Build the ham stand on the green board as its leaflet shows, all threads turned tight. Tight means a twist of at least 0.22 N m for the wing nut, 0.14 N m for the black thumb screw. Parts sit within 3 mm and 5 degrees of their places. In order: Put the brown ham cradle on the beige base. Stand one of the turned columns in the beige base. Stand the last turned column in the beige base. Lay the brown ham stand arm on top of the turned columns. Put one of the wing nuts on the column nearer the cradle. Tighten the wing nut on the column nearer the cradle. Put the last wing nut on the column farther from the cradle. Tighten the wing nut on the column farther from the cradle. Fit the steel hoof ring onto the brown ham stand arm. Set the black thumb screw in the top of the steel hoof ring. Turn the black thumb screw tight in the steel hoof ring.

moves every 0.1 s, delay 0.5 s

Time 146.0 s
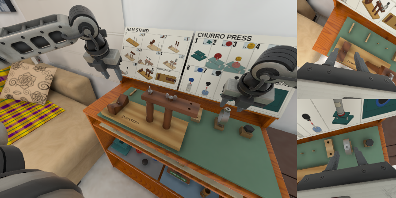C539 R581577327520591537587501451046e611522248 L465559357508591540598501478050e397526305

R503514506499499499500
R503515506
R503514506500499500500
R502511505
R501506502
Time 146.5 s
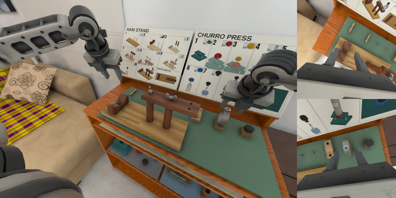C539 R582578328521590538587500451046e611523248 L465559357508591540598501478050e397526305

hold
hold
R501499500500500500460
R500499500500500500460
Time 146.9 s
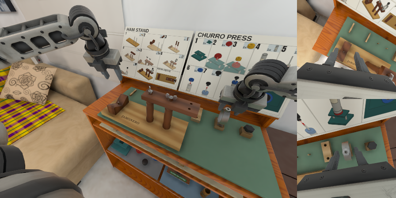C539 R583584330521590537588500452046e610526250 L465559357508591540598501478050e397526305

R500500500500500500463
hold
R500499500
R500492500
